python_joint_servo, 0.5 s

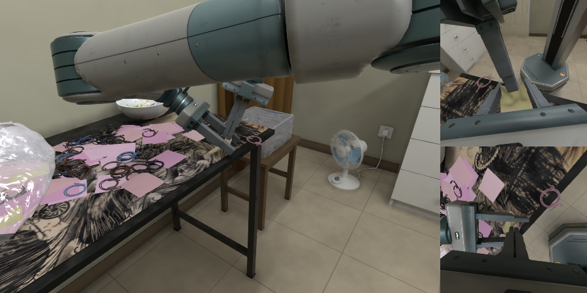R joints 80 -19 -90 65 82 -66 102, 528 362 812, -1 38 -92, -31 -88 -36, 2. L joints 68 63 -87 80 -44 81 -106, 521 351 782, -28 -74 -61, -94 35 0, 60. Torso joints 623. Camera -175 457 1136, 89 -9 -46, -11 -99 -2
right.servo_j([1.390, -0.325, -1.575, 1.141, 1.439, -1.154, 1.776])
right.gripper.move(0.002)
left.servo_j([1.183, 1.101, -1.522, 1.400, -0.776, 1.408, -1.855])
left.gripper.move(0.060)
torso.move(0.623)

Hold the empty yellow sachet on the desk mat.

right.servo_j([1.392, -0.328, -1.573, 1.138, 1.440, -1.156, 1.776])
right.gripper.move(0.000)
